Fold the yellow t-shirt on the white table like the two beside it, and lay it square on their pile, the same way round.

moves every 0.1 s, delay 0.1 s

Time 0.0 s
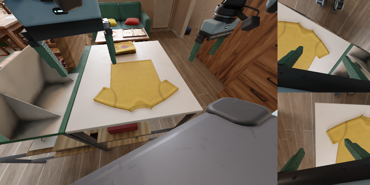C553 R566556340500600501409500458110e622506288 L467539299500600500409500458110e409498250 E475552

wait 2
B500498501
B499495501
B498492502
B498489503
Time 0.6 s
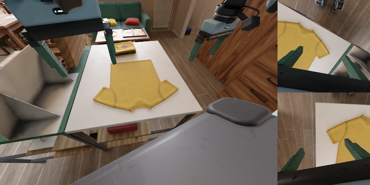C553 R566556340500600501409500458110e622506287 L467539299500600500409500458110e409498250 E475552

B498487503
B497485504
B496483505
B496481505
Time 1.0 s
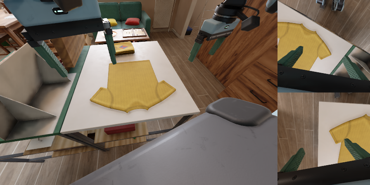C553 R566556340500600501409500458110e622506287 L467539299500600500409500458110e408498250 E475552

B496479505
B496476506
B495474507
B495473507
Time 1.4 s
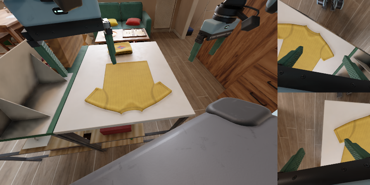C553 R566556340500600501409500458110e621506287 L467539299500600500409500458110e408498250 E475552

B495471507
B494469508
B494468509
B494466509
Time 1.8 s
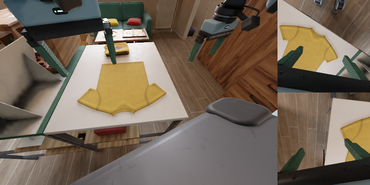C553 R566556340500600501409500458110e621506287 L467539299500600500409500458110e407498250 E475552

B493465509
B493464509
B493463510
B493462510
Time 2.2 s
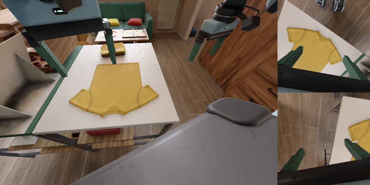C553 R566556340500600501409500458110e621506287 L467539299500600500409500458110e407498250 E475552

B493462510
B493461510
B493461510
B493460510
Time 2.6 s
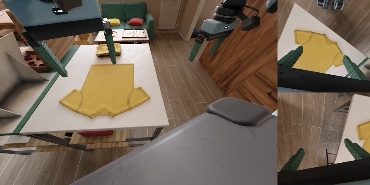C553 R566556340500600501409500458110e621506287 L467539299500600500409500458110e407498250 E475552

B492460510
B492461511
B493462511
B493462510
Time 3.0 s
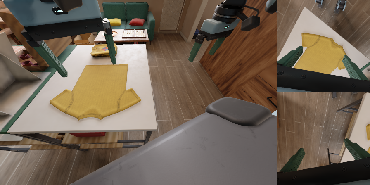C553 R566556340500600501409500458110e620506287 L467539299500600500409500458110e407498250 E475552

B493462509
B493463509
B493464510
B494465510
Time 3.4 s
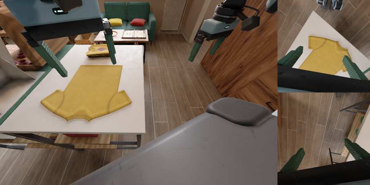C553 R566556340500600501409500458110e621506287 L467539299500600500409500458110e407498250 E475552

B494466509
B494467508
B494469508
B494471508
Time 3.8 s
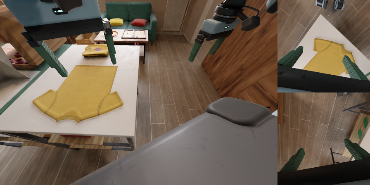C553 R566556340500600501409500458110e621506287 L467539299500600500409500458110e407498250 E475552

B495473507
B495474506
B495476506
B496478506
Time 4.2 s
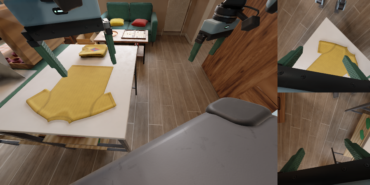C553 R566556340500600501409500458110e623506288 L467539299500600500409500458110e409498250 E475552

B497481505
B497483504
B497485504
B497487504
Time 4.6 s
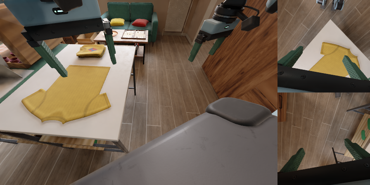C553 R566556340500600501409500458110e622506287 L467539299500600500409500458110e408498250 E475552

B498490503
B499493502
B499495501
hold
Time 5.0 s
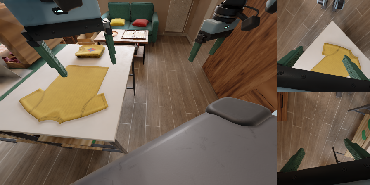C553 R566556340500600501409500458110e622506288 L467539299500600500409500458110e409498250 E475552

hold
hold
hold
hold
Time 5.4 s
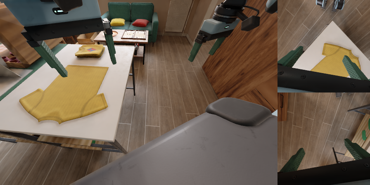C553 R566556340500600501409500458110e622506288 L467539299500600500409500458110e409498250 E475552

hold
hold
B501498502
B502495505
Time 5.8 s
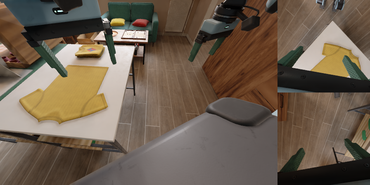C553 R566556340500600501409500458110e622506288 L467539299500600500409500458110e409498250 E475552

B503493507
B504491509
B505489512
B506486515
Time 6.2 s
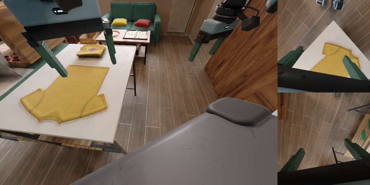C553 R566556340500600501409500458110e622506287 L467539299500600500409500458110e409498250 E475552

B506484517
B507482518
B508480520
B510478523
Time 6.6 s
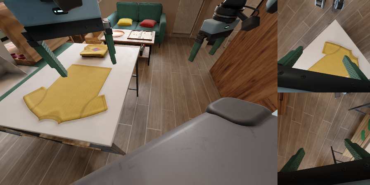C553 R566556340500600501409500458110e622506288 L467539299500600500409500458110e409498250 E475552

B511476525
B511475526
B511473528
B512471530
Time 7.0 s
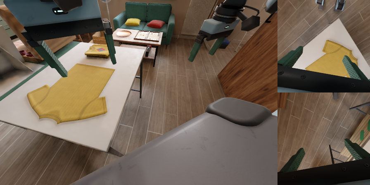C553 R566556340500600501409500458110e622506285 L467539299500600500409500458110e408498250 E475552

B514470532
B514468533
B515467535
B515466536
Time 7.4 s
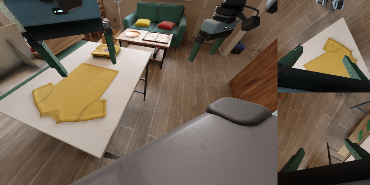C553 R566556340500600501409500458110e622506285 L467539299500600500409500458110e408498250 E475552

B515465537
B516464538
B517463538
B517462539
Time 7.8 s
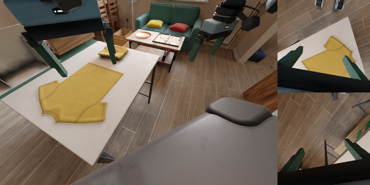C553 R566556340500600501409500458110e622506285 L467539299500600500409500458110e408498250 E475552

B517462540
B517462541
B517461541
B517461540
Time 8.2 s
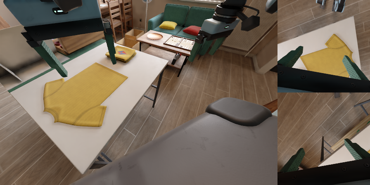C553 R566556340500600501409500458110e622506288 L467539299500600500409500458110e409498250 E475552

B518461540
B518461541
B517462541
B517462540
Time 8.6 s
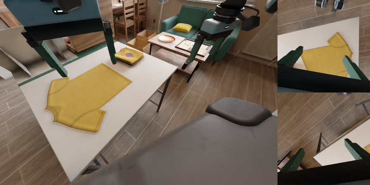C553 R566556340500600501409500458110e622506284 L467539299500600500409500458110e408498250 E475552

B517463539
B516463538
B516464538
B516465537
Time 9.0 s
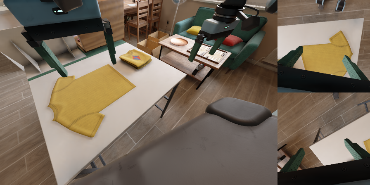C553 R566556340500600501409500458110e622506284 L467539299500600500409500458110e408498250 E475552

B515466536
B514467534
B514468533
B513470531
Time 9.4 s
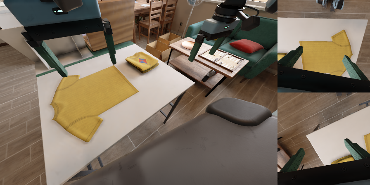C553 R566556340500600501409500458110e622506285 L467539299500600500409500458110e408498250 E475552

B512471530
B512473528
B511475527
B510477525
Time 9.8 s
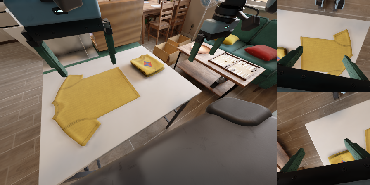C553 R566556340500600501409500458110e622506285 L467539299500600500409500458110e408498250 E475552

B509478523
B509480520
B508482518
B507484516
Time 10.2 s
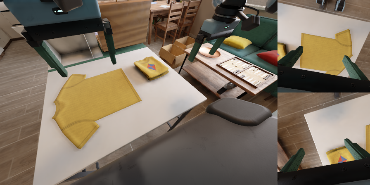C553 R566556340500600501409500458110e622506288 L467539299500600500409500458110e409498250 E475552

B505487514
B504489512
B504491510
B503493507
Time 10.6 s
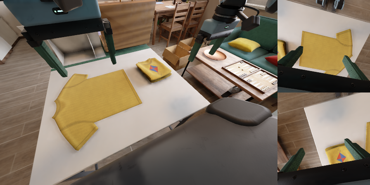C553 R566556340500600501409500458110e622506287 L467539299500600500409500458110e409498250 E475552

B502496504
B501498502
B506499501
B519500500
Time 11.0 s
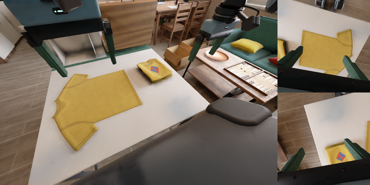C553 R566556340500600501409500458110e622506288 L467539299500600500409500458110e409498250 E475552

B533500499
B537500499
B529500500
B513500500
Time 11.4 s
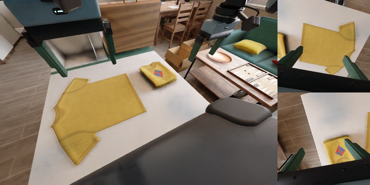C553 R566556340500600501409500458110e623506287 L467539299500600500409500458110e409498250 E475552

hold
hold
hold
hold
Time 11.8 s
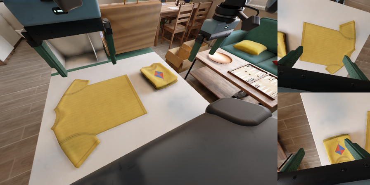C553 R566556340500600501409500458110e622506289 L467539299500600500409500458110e408498251 E475552

hold
hold
hold
hold
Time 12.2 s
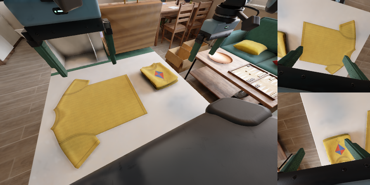C553 R566556340500600501409500458110e622506288 L467539299500600500409500458110e409498250 E475552

hold
E508501
E531504
E557507
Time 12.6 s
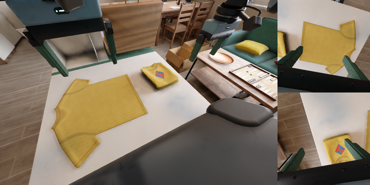C553 R566556340500600501409500458110e623506287 L467539299500600500409500458110e409498251 E476552

E572508
E565507
hold
hold
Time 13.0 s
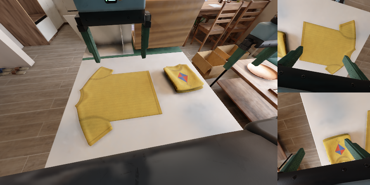C555 R595556316500600501401500486110e634505249 L488539306500600500401500486110e419498276 E492554

hold
hold
hold
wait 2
L497504498500503500497
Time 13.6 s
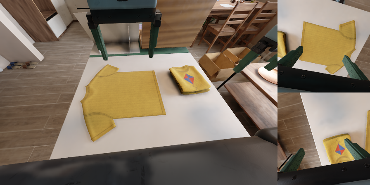C555 R598555312500600501401500490110e634505244 L491538306500600500401500490110e420498279 E494554

L494509495500507500494
L493512494500509500500
L492513494500510500495
L491513493500511500500
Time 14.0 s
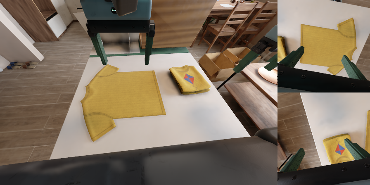C555 R598555312500600501401500490110e635505244 L489543304500600500400500500099e418500279 E494554

L491514492500512500495
L490516492500513500500
L489517492500514500494
L488519491499515500500
